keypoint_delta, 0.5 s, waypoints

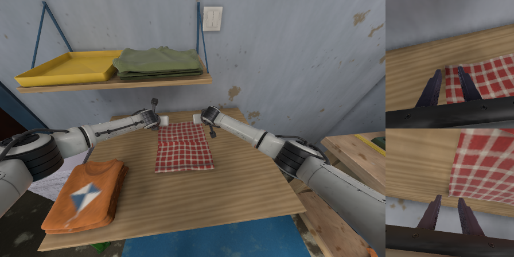R 52 493 604, -10 68 73, -99 2 -15, 39. L -188 492 580, -5 68 73, 100 2 5, 38. Base. Head -6 43. Camera 1379, 0 68 73, 100 0 0

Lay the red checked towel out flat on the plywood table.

R491524532499502498498495504 L495525529500496504500502498 B500500500
